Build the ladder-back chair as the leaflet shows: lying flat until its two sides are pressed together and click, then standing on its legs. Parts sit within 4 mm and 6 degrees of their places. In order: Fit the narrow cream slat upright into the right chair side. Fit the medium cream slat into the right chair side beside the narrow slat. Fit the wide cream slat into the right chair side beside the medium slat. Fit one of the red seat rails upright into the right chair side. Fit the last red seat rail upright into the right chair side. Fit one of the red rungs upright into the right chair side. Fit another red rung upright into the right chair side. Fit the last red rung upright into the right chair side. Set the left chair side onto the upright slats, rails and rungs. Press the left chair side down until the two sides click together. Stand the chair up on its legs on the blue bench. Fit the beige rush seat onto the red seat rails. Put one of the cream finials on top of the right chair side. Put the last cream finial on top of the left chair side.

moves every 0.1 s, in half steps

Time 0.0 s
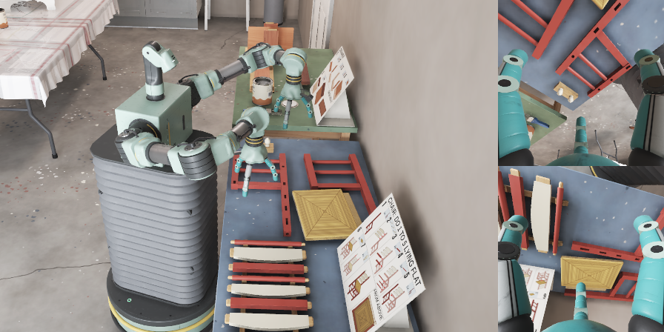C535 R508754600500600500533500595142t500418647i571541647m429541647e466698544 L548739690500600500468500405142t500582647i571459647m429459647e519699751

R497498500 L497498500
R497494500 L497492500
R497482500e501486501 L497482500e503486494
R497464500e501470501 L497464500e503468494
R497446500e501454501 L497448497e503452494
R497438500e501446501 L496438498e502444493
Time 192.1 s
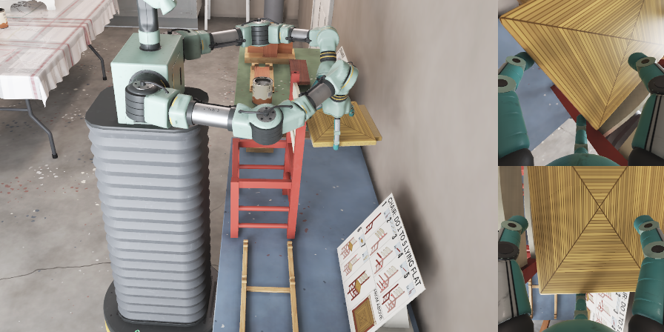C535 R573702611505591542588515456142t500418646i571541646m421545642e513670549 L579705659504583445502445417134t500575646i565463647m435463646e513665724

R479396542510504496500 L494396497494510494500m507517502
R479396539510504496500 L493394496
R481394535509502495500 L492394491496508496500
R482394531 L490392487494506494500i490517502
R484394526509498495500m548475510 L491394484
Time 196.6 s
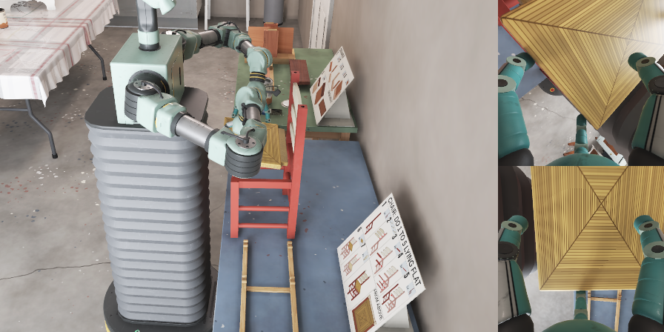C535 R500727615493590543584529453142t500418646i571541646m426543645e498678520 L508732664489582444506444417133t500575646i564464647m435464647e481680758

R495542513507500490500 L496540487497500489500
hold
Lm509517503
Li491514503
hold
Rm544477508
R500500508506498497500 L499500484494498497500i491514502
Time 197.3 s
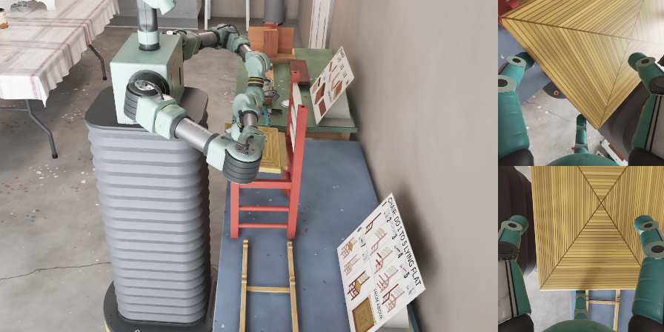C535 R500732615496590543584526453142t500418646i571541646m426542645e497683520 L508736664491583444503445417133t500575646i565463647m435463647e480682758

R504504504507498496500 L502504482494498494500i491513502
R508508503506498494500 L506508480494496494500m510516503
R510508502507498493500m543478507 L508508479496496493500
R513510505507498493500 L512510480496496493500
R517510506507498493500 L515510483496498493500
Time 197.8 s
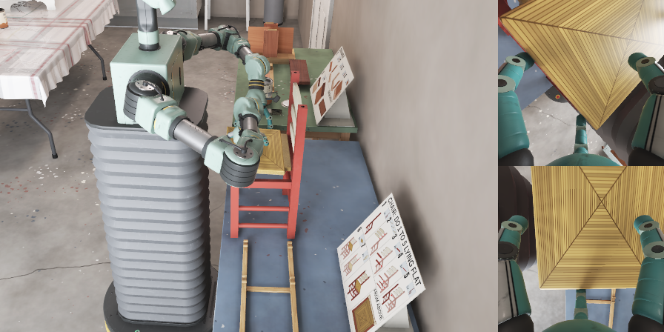C535 R502734613499590543586523454142t500418646i571541646m428542646e495685518 L511739663495583444503444417133t500575646i564463647m435463647e480683758

R521510508507498493500 L519510485495498491500
R522510509506498492500 L523508486496500490500
R518510510 L520508486
R514508512506500494500 L515508486496500493500i491512503
R505510511 L507510487
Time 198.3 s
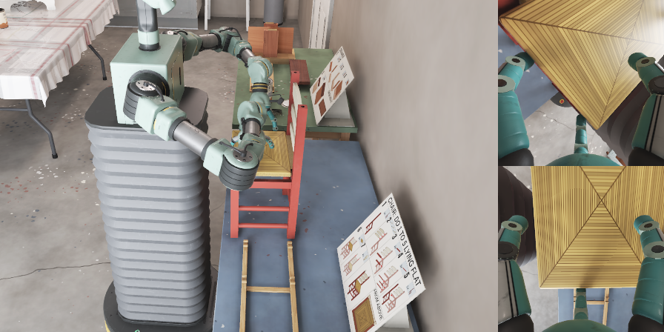C535 R507738613503591542587519454142t500418646i571541646m429541646e495687518 L516742663499583444500444417133t500575646i565463646m435463647e482685757

R500510511 L502510487
R497512511507498499500 L498512486
R494514511 L495514486
R496514510 L496514487
R497514511 L498514486m509516503
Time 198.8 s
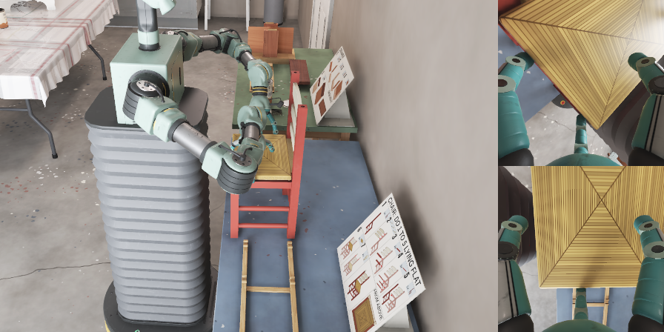C535 R508741612503590543587518454142t500418646i571541646m430541647e494690518 L516746663499583444500444417133t500575646i565463647m436463647e481686756

R497510511 L498510486
hold
hold
R496496507 L496498493i491512503m509515503
R496496501m539480506 L496498498
R496496496m538480506 L496498504
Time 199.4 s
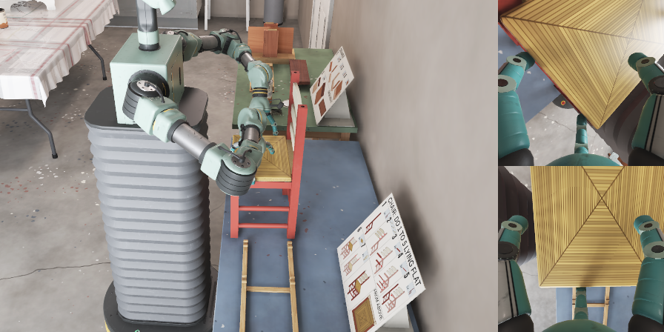C535 R508743612503590542587518454142t500418646i571541646m432540648e493691518 L516747663499583444500444417132t500575646i564465647m436465647e481687757

R496494493 L497498508i491510502m509513502
R496492487m533483504 L498494518i493508502m508511502
R496486479m529485503 L498490530i495505501m507509501
R497478462m524488503 L499484548i497502501m505506501
R497472448m515493501 L498482565501500499500t500494500i498498498m504500499
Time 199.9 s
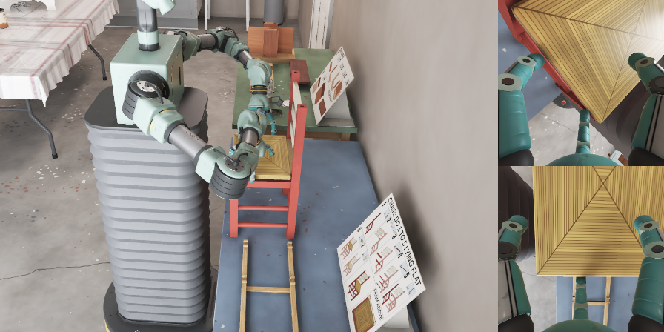C535 R507741606503590544587519455131t500418646i571541646m451529653e489690513 L516746668500582442499442418118t500575646i557472649m443475649e477685760

R497472433m506498501 L496492583507504499500t500486501i494499498m506496498
R498476425m487507499 L493508595514508498500t500486501m507497498
R498482416m474514495 L492526604521512496500t500488500i492502499m508500499
R498488414m474513493 L490538612527516496500t500492499i491504499m509504499
R499492412m482509494 L490544617528518495500t500493500i491505500m510505500
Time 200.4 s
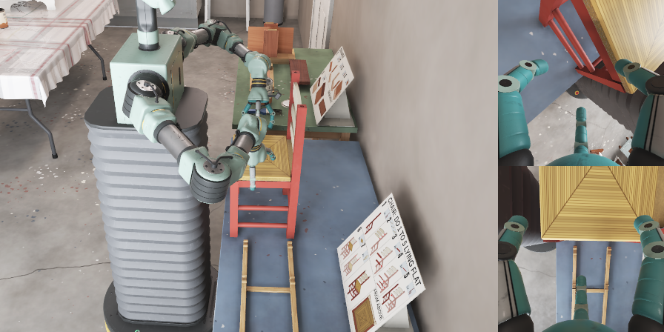C535 R507737590503589545587519455141t500418646i571541646m438536650e476684500 L515749690498588452493452413095t500557647i548473647m453473647e467680766

R499492412 L491546619531518495500t500493500i490506500m510505500
R499492412 L490548620531518495500t500493500i490506500m511506500
R498492414 L490548617531518495500t500493500i490506500m511506500e480488508
R498492414 L488548619531518495500t500490500i489506500m511506500e480488508
R499492418 L490546617530518494500t500488500i490505500m505503500
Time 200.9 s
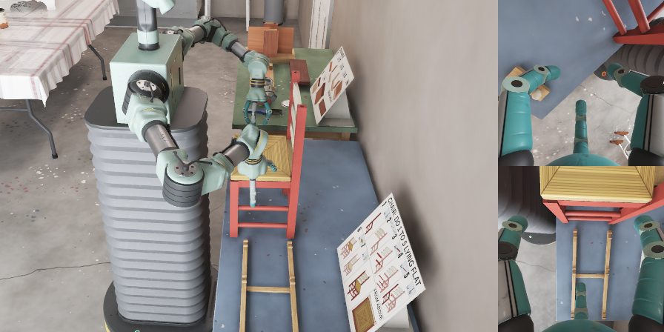C535 R507735571503589545587520455142t500418646i571541646m430541647e460679490 L514760717497596473478473406064t500546647i533481647m469482647e460677768

R497496442 L490548617530518494500t500488500i495503500m505503500
L491548616530518494500t500492500i499501500m501501500
R499498493 L492550610528516495500t500493498i489507496m513507496
L492554599526514495500t500497500i498501500m502501500
L492562573520510498500t500492498i490505497m509505497
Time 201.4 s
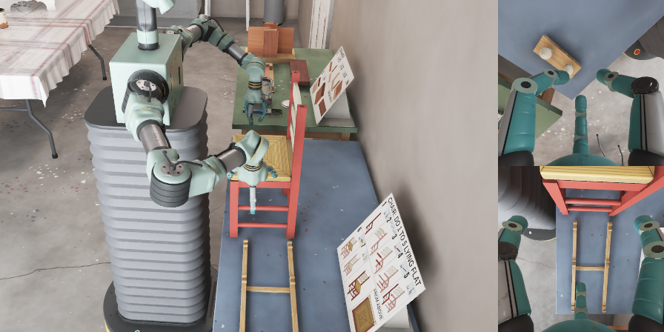C535 R507735564503589545587520455142t500418646i571541646m430541647e455678488 L513772742499600494466494406039t500532646i522487645m478487645e457677769

L494568549514508498500t500483494i482510491m517510491
L497574525t500500501i504498501m496498501
L497574511
L496554501
hold
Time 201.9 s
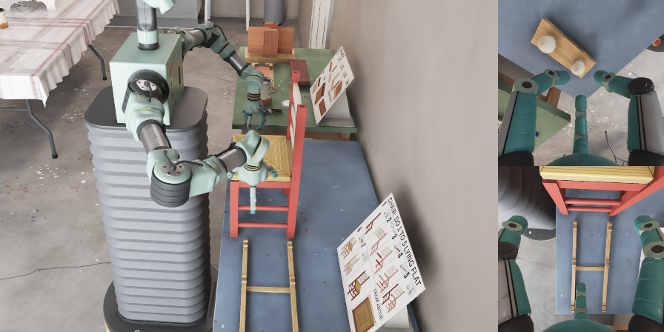C535 R507735564503589545587520455142t500418646i571541646m430541647e455678488 L512788749500600500462500407041t500529647i524486646m476486646e461684767

L499504499
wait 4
L500496500
L500496500
hold
hold
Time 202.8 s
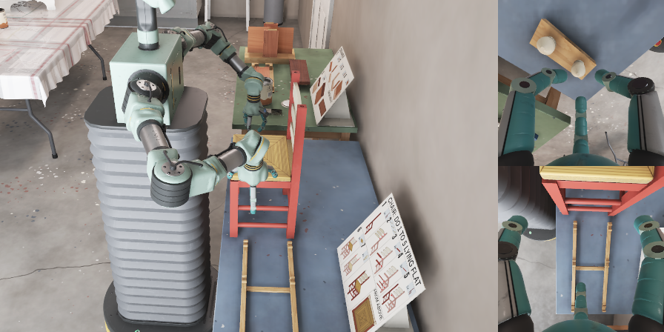C535 R507735564503589545587520455142t500418646i571541646m430541647e455678488 L513788749500600500462500407044t500530647i526485647m474485646e461684767

L498524504
L500548508
L497562508
L498556507
L497548503
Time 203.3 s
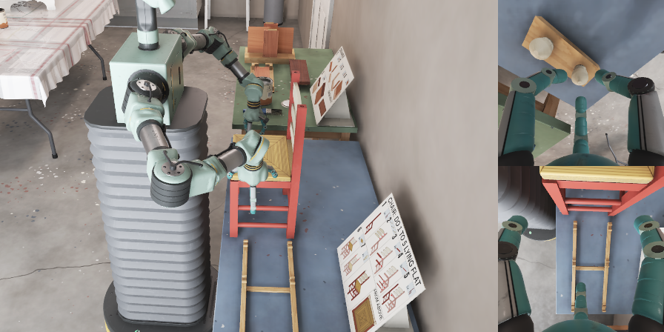C535 R507735564503589545587520455142t500418646i571541646m430541647e455678488 L513798751500600500462500407044t500530647i526485647m474485646e464689765

L499540501
L497526500
hold
hold
hold
Lt500495500i496502500m503502500
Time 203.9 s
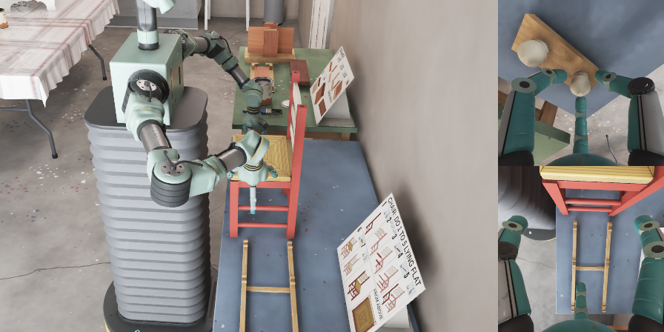C535 R507735564503589545587520455142t500418646i571541646m430541647e455678488 L513803751500600500462500407044t500530647i526485647m474485646e466693763

Lt500487500i490506500m510506500
Li490506500m510506500
Lt500494500i490505500m510506500
Lt500496500i495503500m505503500
Lt500492497i492505496m508504496
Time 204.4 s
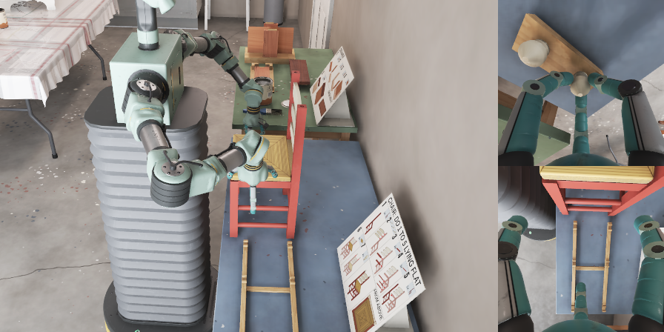C535 R507735564503589545587520455142t500418646i571541646m430541647e455678488 L513803751500600500462500407024t500520647i518490648m482490648e466693763

Lt500481490i478512486m521512486
Lt500474484i469518476m531517476
L499498499t500476486i471517479m528516480
Lt500475485i468518476m531518477
Lt500473483i466520472m533519474
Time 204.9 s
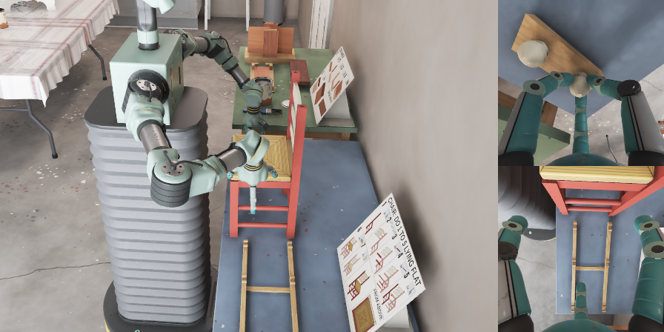C535 R507735564503589545587520455142t500418646i571541646m430541647e455678488 L513803751500600500462500407021t500517646i517490647m484491646e466693763

Lm533519473
hold
Lt500472482i465521471m534519472
L499494499
L499478499
L499458499
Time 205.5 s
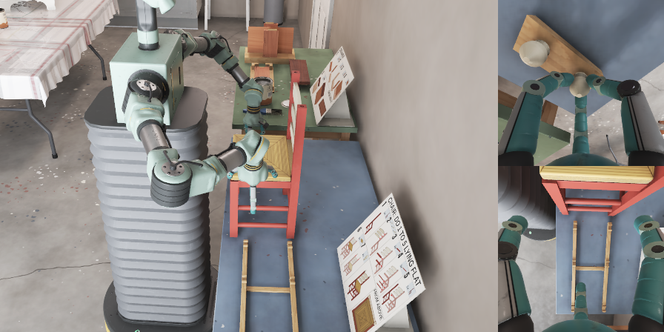C535 R507735564503589545587520455142t500418646i571541646m430541647e455678488 L513802751500600500462500407020t500516646i517490647m484491646e465692763

L499434496
L502418490
L503400483
L508386476
L514376465
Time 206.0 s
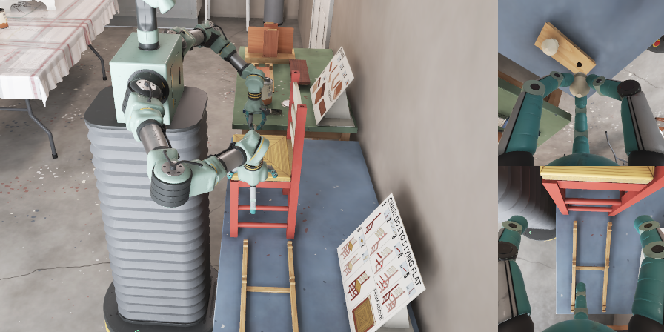C535 R507735564503589545587520455142t500418646i571541646m430541647e455678488 L514782748500600500462500407020t500516646i517490647m484491646e460683767

L518372455
L520372445e504460504
L523370440501500501500
L524370436
L524370436
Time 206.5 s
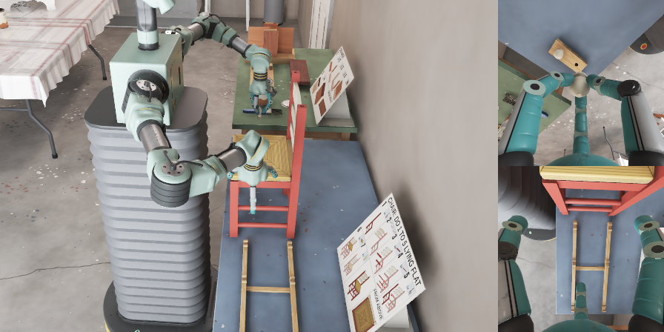C535 R507735564503589545587520455142t500418646i571541646m430541647e455678488 L519754735500600501462501407020t500516646i517490647m484491646e460674769

L524370436
L524368436
L523368437
L523368437
L524370436
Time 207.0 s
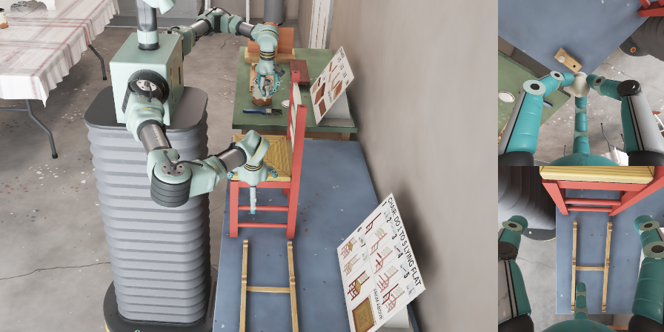C535 R507735564503589545587520455142t500418646i571541646m430541647e455678488 L524725721500600501462501407020t500516646i517490647m484491646e468668766

L524370436
L526370437
L524368436
L524368436
L523368437
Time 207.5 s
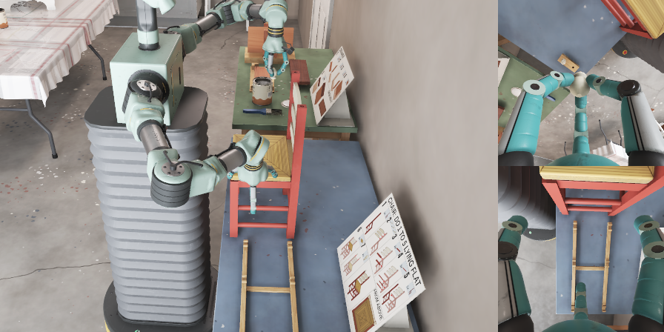C535 R507735564503589545587520455142t500418646i571541646m430541647e455678488 L530697707500600501462500407020t500516646i517490647m484491646e482656758

L523370437
L523370437
L523374434
L523380431
L520400420
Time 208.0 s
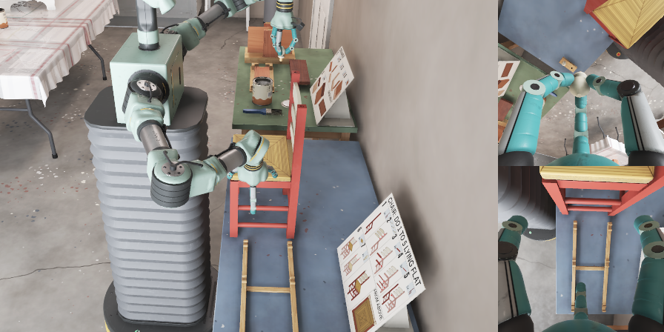C535 R507735564503589545587520455142t500418646i571541646m430541647e455678488 L536669692500600500462500407020t500516646i517490647m484491646e492638744

L519424407
L516458391t500473483i465521470m534519473
L514482379
L513498372
L513502369e562504397
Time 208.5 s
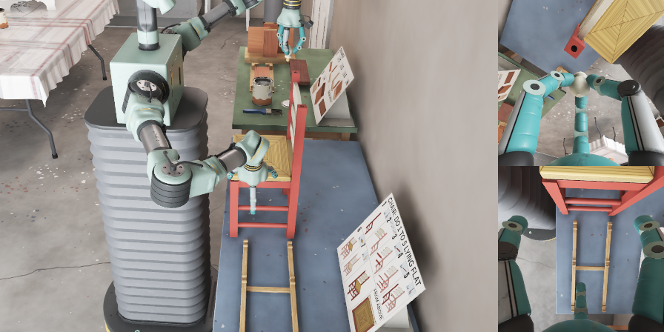C535 R507735564503589545587520455142t500418646i571541646m430541647e455678488 L539662667499600501462501407020t500516646i517490646m484491646e503629724

L510504369e558508393
L510504369
L510504369
L510504369
L510502369
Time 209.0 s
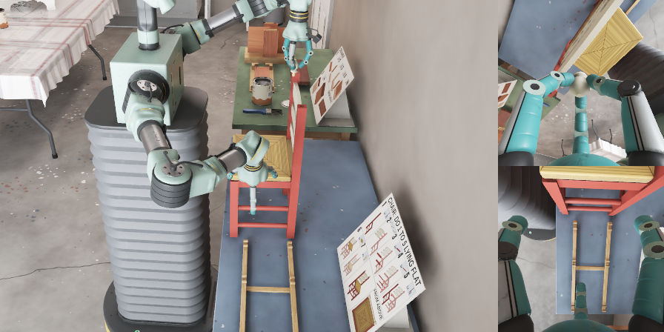C535 R507735564503589545587520455142t500418646i571541646m430541647e455678488 L542663637499600501462501407020t500516646i517490646m484491646e513629699

L510504369
L512504370e511506363
L512504370
L512504370
L510506377
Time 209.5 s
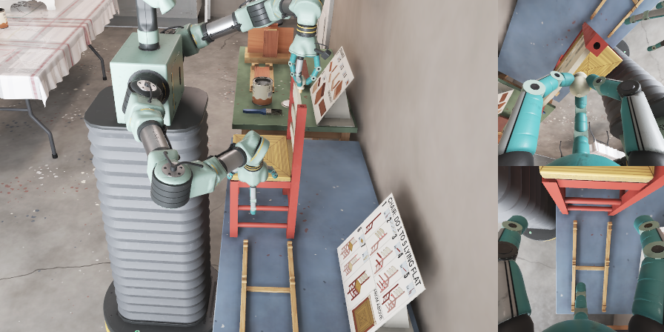C535 R507735564503589545587520455142t500418646i571541646m430541647e455678488 L545665607499600501462501407020t500516646i517491646m484491646e514628669

L507516408
L501528443
L499524479
L499512499497500500500
hold
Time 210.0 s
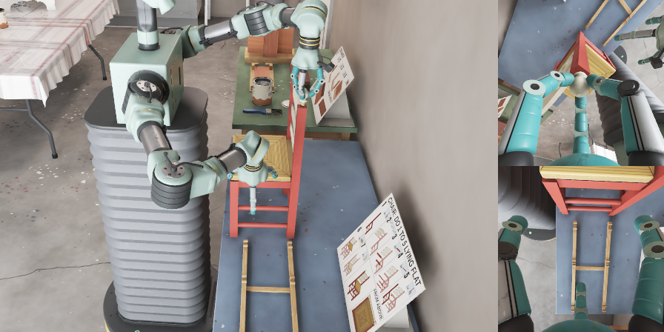C535 R507735564503589545587520455142t500418646i571541646m430541647e455678488 L546669597499600501462500407020t500516646i517491646m484491646e512631655

hold
hold
L494498500
hold
L496500504
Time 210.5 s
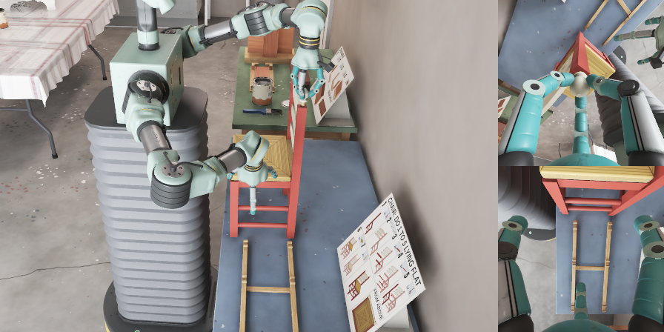C535 R507735564503589545587520455142t500418646i571541646m430541647e455678488 L545669597499600500462500407020t500516646i517491646m484491646e512631655

L493500507
hold
Li464521469
hold
hold
L496498504
